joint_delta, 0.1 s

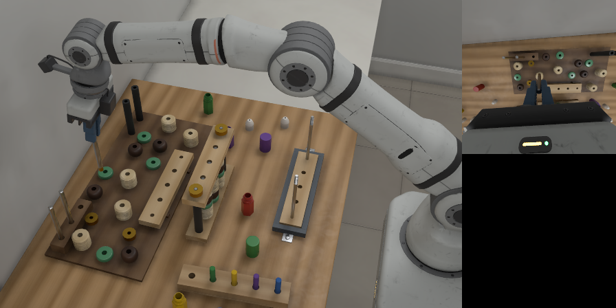R joints -3 47 53 0 72 2, 779 41 259, 15 1 -99, 3 -100 -1, 9. Torso joints 509. Base. Camera 274 777 1082, 19 -66 -72, -96 -27 -1

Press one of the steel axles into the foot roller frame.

R518404652502446481491 B500500500
